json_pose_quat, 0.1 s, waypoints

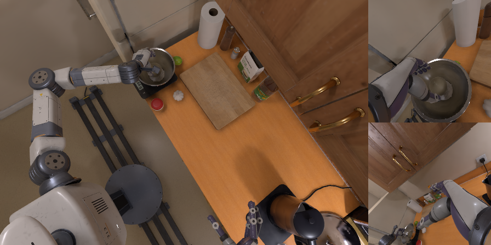R 485 -176 1402, 26 94 -21, 96 -26 4, 96, tips 15 -12 123, 21 106 124, 4 106 125, -13 107 122, -28 104 102. L 568 471 1056, 24 -6 -97, -56 -82 -9, 80, tips 15 1 125, 21 -94 126, 4 -94 126, -12 -95 121, -27 -93 108. Camera 438 15 2018, 11 14 -98, 85 -53 2
{"right": {"position": [0.485, -0.176, 1.402], "rotation": [0.370, -0.611, -0.481, -0.507], "gripper": 0.096, "thumb": [0.015, -0.012, 0.123], "index": [0.021, 0.106, 0.124], "middle": [0.004, 0.106, 0.125], "ring": [-0.013, 0.107, 0.122], "little": [-0.028, 0.104, 0.102]}, "left": {"position": [0.568, 0.471, 1.056], "rotation": [0.008, -0.946, 0.299, -0.122], "gripper": 0.080, "thumb": [0.015, 0.001, 0.125], "index": [0.021, -0.094, 0.126], "middle": [0.004, -0.094, 0.126], "ring": [-0.012, -0.095, 0.121], "little": [-0.027, -0.093, 0.108]}}

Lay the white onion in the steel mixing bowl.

{"right": {"rotation": [0.370, -0.611, -0.482, -0.507]}, "left": {"position": [0.525, 0.490, 1.109], "rotation": [0.012, -0.920, 0.289, -0.264], "index": [0.021, -0.094, 0.125], "little": [-0.028, -0.095, 0.107]}}
